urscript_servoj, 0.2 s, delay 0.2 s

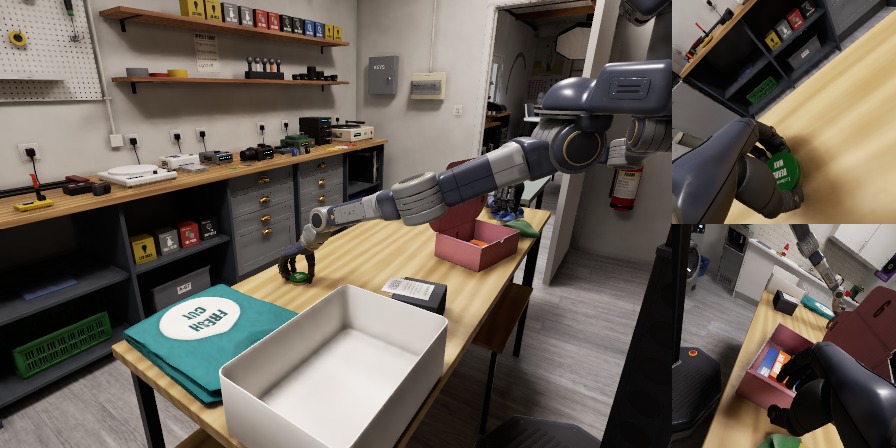R joints 55 71 -89 67 122 -91 -86, 443 -222 937, -21 19 -96, -14 96 23, 30, tips 15 24 125, 21 69 126, 4 69 126, -12 70 122, -28 72 109. L joints 57 69 -99 39 76 -32 11, 606 538 814, 0 0 -100, -93 -36 0, 46, tips 16 -15 124, 21 -74 125, 4 -79 125, -13 -73 122, -27 -74 109. Torso joints 615. Base. Camera -311 983 1336, 80 -50 -33, -53 -85 -1
servoj([0.9591, 1.2347, -1.5493, 1.1674, 2.1338, -1.5818, -1.5026]) # right
rq_move(176) # right
set_thumb([0.015, 0.024, 0.125]) # right
set_index([0.021, 0.069, 0.126]) # right
set_middle([0.004, 0.069, 0.126]) # right
set_ring([-0.012, 0.070, 0.122]) # right
set_little([-0.028, 0.072, 0.109]) # right
servoj([0.9929, 1.2054, -1.7243, 0.6774, 1.3266, -0.5528, 0.1919]) # left
rq_move(132) # left
set_thumb([0.016, -0.015, 0.124]) # left
set_index([0.021, -0.074, 0.125]) # left
set_middle([0.004, -0.079, 0.125]) # left
set_ring([-0.013, -0.073, 0.122]) # left
set_little([-0.027, -0.074, 0.109]) # left
set_torso([0.615])
set_base([0.000, 0.000, 0.0000])

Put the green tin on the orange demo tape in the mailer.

servoj([0.9621, 1.2347, -1.5495, 1.1710, 2.1336, -1.5815, -1.5019]) # right
rq_move(175) # right
set_ring([-0.012, 0.069, 0.122]) # right
servoj([1.0611, 1.2679, -1.7555, 0.8531, 1.2350, -0.6143, 0.3516]) # left
rq_move(173) # left
set_thumb([0.016, -0.032, 0.121]) # left
set_index([0.020, -0.063, 0.123]) # left
set_middle([0.004, -0.072, 0.124]) # left
set_ring([-0.013, -0.068, 0.121]) # left
set_little([-0.027, -0.072, 0.109]) # left
